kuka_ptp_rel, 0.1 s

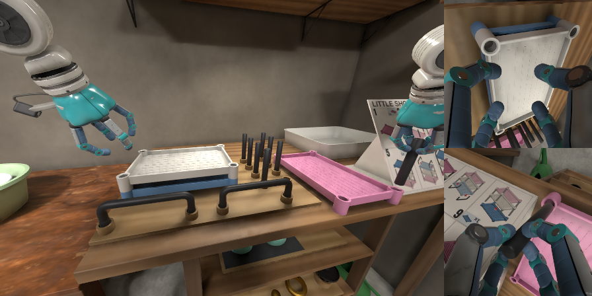R joints 52 114 -69 125 -109 75 162, 312 -593 164, 6 -47 -88, 61 71 -34, 14, tips 0 -13 122, 15 0 123, 0 15 123, -13 0 122. L joints 90 44 -82 98 -107 59 115, 553 72 180, 43 -26 -87, 76 62 18, 50, tips 0 32 123, 32 0 123, 0 -32 123, -32 0 123. Torso joints 406. Base. Head -21 20. Camera 164 -33 279, 88 -34 -34, -36 -93 0

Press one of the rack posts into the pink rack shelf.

R: PTP_REL {A1 -0.55, A2 -0.78, A3 -0.24, A4 0.29, A5 -1.74, A6 0.29, A7 1.43}
R: GRIP(0.2)
R: SET_ring({ring_x -1.0, ring_y 0.0, ring_z 0.0})
L: PTP_REL {A1 0.00, A2 -0.03, A3 0.00, A4 -0.05, A5 0.01, A6 0.00, A7 -0.02}
L: GRIP(50.5)
